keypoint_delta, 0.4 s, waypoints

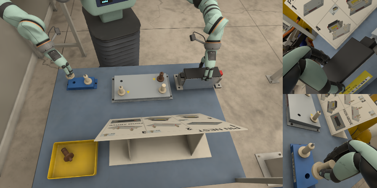R -313 564 422, 0 100 -1, 70 0 -72, 13, tips 13 26 104, 18 52 105, 4 52 105. L 298 568 430, 0 100 0, -8 0 100, 49, tips 13 -8 105, 17 -70 106, 3 -71 106. Base. Camera 677, 3 87 48, 100 -3 0

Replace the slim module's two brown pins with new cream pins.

R566462504512500491493500510t500508498i499495499m500497500 L499493501502501485499500515t503460488i499527494m500516496 B500500500
